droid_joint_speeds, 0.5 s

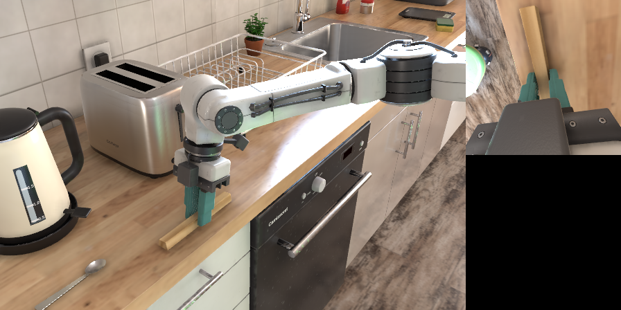R joints -43 80 -88 65 85 -79 -28, 543 645 25, -13 12 -98, 71 71 -1, 21. Torso joints 443. Camera -122 645 563, 85 -8 -52, -11 -99 -1

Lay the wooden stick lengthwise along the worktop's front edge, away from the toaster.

[-0.01, -0.02, -0.01, -0.01, -0.02, 0.02, -0.01, 1.00, 0.000]
